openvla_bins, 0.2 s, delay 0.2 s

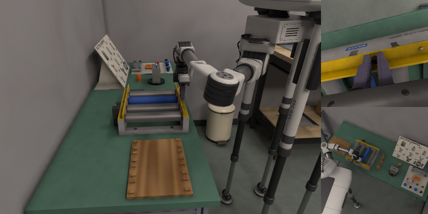R 104 -53 1065, 1 88 47, 5 47 -88, 11. Base. Camera 553, -1 -88 -47

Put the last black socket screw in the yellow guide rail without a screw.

128 126 127 128 128 128 61 128 128 128
